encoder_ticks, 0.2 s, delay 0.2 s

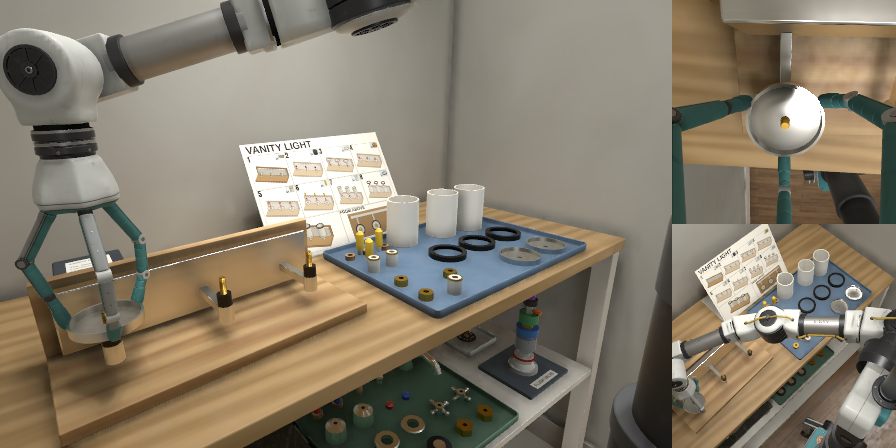R joints 77 -16 -101 32 -91 75 -2, 569 221 113, 0 0 -100, -61 -79 0, 80, tips 0 -45 199, 41 24 199, -41 24 199. Torso joints 514. Base. Camera 36 349 369, 66 -69 -30, -73 -68 -3
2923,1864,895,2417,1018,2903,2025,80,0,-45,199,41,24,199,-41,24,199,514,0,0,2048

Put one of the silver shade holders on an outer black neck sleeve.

2911,1856,891,2399,1014,2894,2015,62,0,-42,199,36,22,199,-36,21,199,514,0,0,2048
